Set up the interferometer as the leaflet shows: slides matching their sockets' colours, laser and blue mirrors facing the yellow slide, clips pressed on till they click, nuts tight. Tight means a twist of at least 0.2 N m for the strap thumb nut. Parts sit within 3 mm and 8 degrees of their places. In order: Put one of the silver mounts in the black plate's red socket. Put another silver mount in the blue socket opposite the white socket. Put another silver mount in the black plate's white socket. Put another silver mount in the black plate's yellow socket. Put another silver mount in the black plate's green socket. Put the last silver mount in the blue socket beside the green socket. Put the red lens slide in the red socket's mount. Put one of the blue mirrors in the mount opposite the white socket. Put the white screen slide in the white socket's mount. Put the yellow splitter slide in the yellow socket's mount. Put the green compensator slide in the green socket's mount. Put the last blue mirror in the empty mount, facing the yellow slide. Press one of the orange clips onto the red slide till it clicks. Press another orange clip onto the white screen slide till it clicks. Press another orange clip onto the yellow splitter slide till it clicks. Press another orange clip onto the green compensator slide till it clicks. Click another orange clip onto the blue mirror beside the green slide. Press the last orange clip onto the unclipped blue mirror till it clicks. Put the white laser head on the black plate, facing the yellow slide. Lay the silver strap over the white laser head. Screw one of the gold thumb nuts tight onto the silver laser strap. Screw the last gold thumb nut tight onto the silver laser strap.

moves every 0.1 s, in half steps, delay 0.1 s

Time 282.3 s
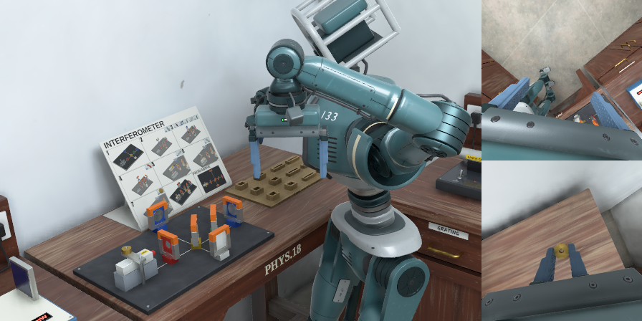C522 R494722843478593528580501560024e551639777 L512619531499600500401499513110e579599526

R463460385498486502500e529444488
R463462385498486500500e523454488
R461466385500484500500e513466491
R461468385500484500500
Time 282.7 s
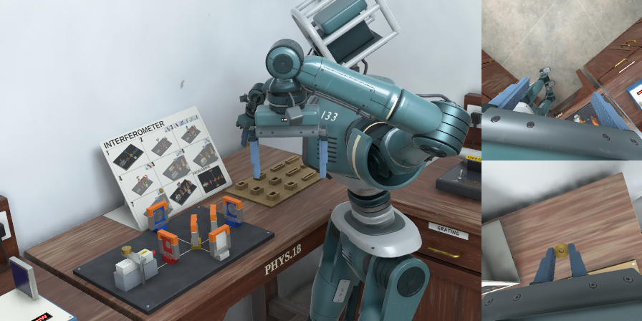C522 R485713819475593526573501568024e557625774 L512619531499600500401499513110e579599526

R461470383498484500500
R463474383498484500500
R463476383498484502500e490494501
R461478383500486500500e481504507
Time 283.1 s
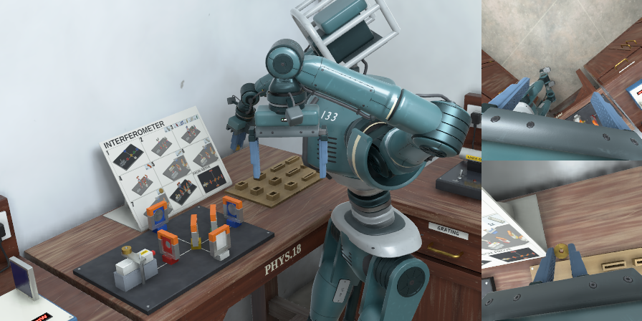C522 R476707794472593523565501576024e557619773 L512619531499600500401499513110e579599526

R461480385500486500500
R461482383498484500500
R461484383498484500500
R463488383500484500500
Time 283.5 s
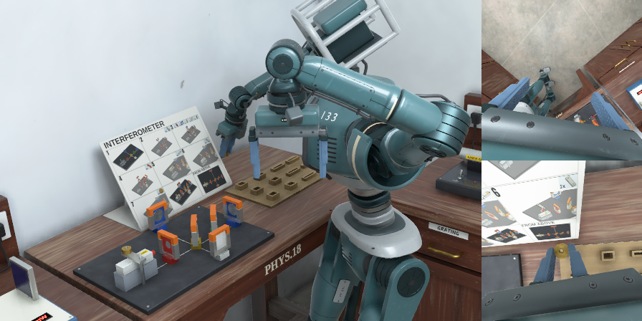C522 R467702769469593519556501583024e551620775 L512619531499600500401499513110e579599526

R463490383500484500500
R461492383500484500500
R461494383500486500500
R461496381500486500500
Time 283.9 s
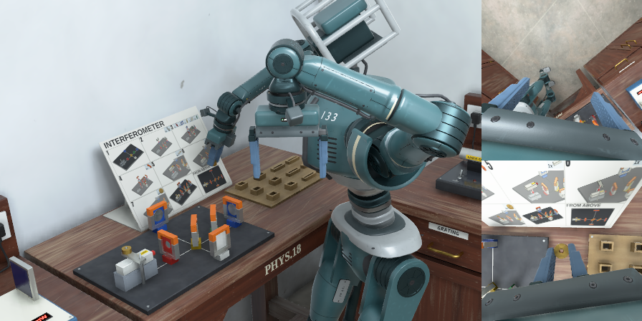C522 R458699744467593516545501589024e534625778 L512619532499600500401499513110e579599526

R461498381498484500500
R461500383498484502500
R461500383500484502500
R463500383500486500500
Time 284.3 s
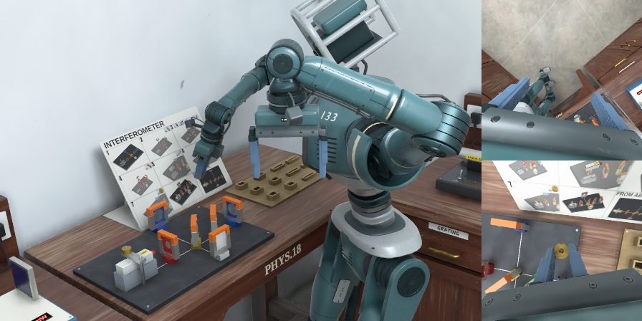C522 R449699718466593512535501594024e507635774 L512619532499600500401499513110e579599526

R463498381500486500500e387538427
R461498381500484502500e398526420
R461498383500484502500
R463500383498484500500
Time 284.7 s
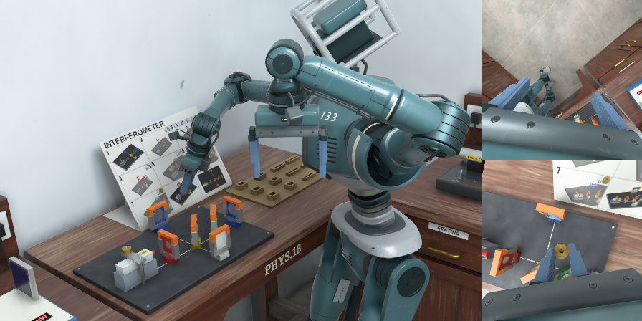C522 R440698692464593508524501597024e482644759 L512619532499600500401499513110e579599526

R463500381498484500500
R463500381500484500500
R461500381500484502500
R461498383500484502500
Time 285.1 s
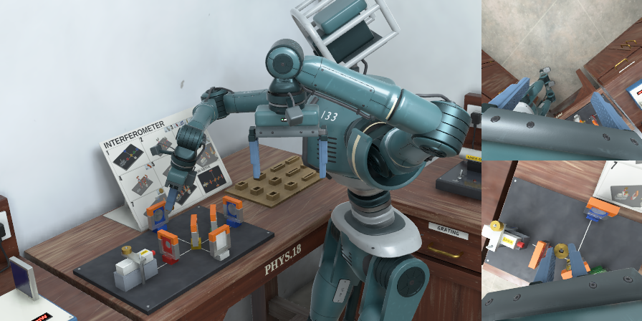C522 R431698667464593504513500599024e466649738 L512619532499600500401499513110e579599526

R463500383500484500500
R463502385498486500500e476498396
R466510397498486502500
R470520414500488502500
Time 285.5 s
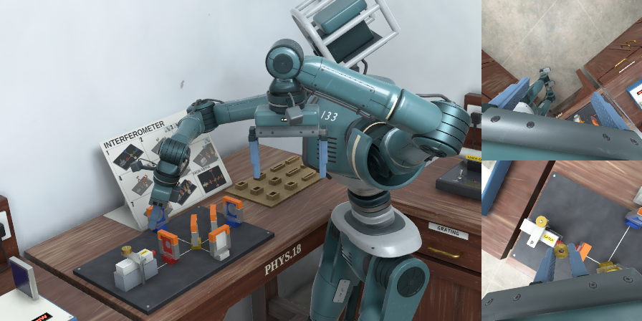C522 R423698641464593501502500600024e458650714 L512619531499600500401499513110e579599526

R479526436500490502500
R485528457498492502500
R492520479
hold
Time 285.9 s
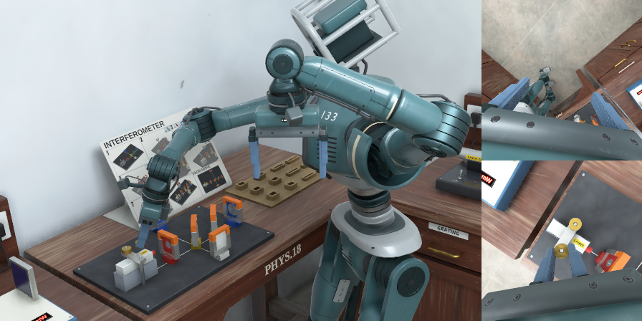C522 R417703626463593498494500600024e457652700 L512619531499600500401499513110e579599526

hold
hold
R500500500
R500504500500500498500
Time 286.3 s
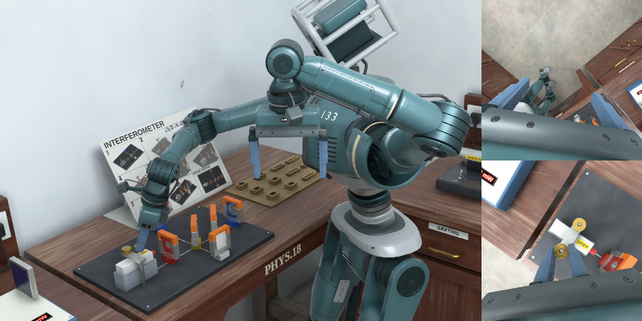C522 R417704625463593497494501600024e457652700 L512619531499600500401499513110e579599526

R498508502
R498510502502500498500
R498510502502500498500
R500508500
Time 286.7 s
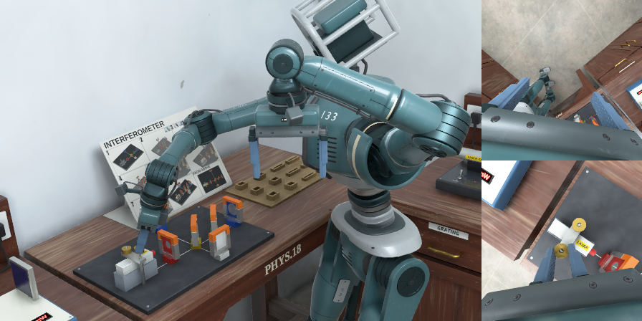C522 R417706626464593498494500600024e457653699 L512619532499600500401499513110e579599526

R500506500
R500508500
R500510500
R502512500
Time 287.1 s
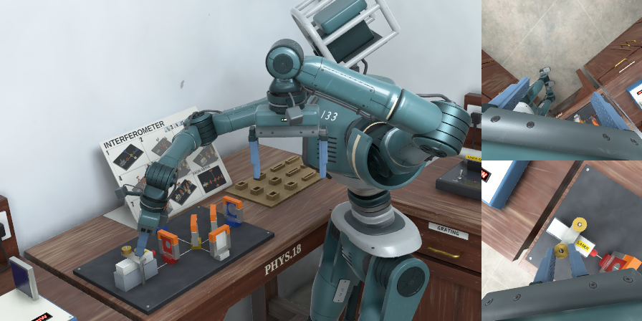C522 R417708626465594498494500600024e457654699 L512619532499600500401499513110e579599526

R502512500
R500512500
R500508500
hold
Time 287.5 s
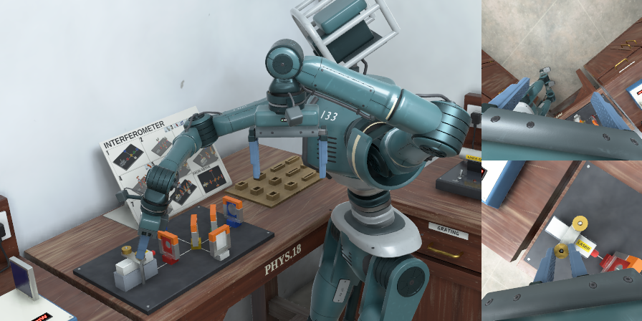C522 R417710626465594498494500600024e458655699 L512619531499600500401499513110e579599526

R500500500
hold
R500500500500500500510
hold
hold
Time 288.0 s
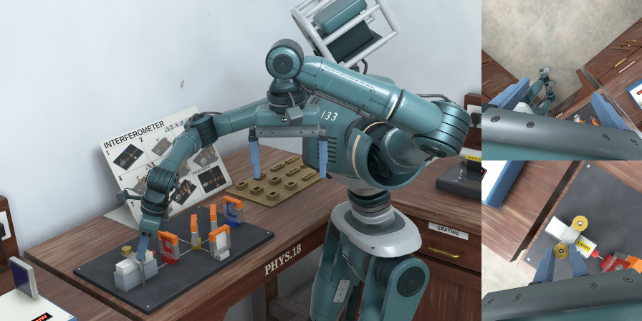C522 R417710626465594498494500600030e458655699 L512619531499600500401499513110e579599526

hold
hold
R500502500501500488500
R498504500502500468500
R498504500503500456500
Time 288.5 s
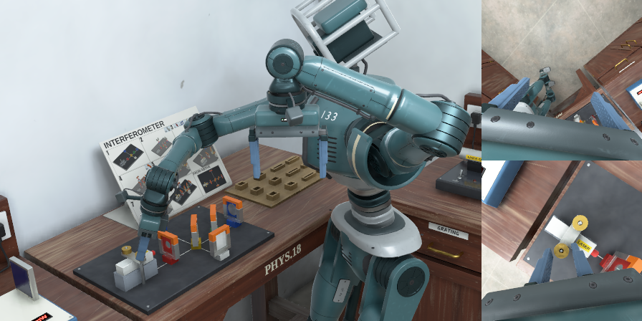C522 R417710626468595498494500600034e458655698 L512619532499600500401499513110e579599526

R500502500504500452500
R502500500503500464500
hold
hold
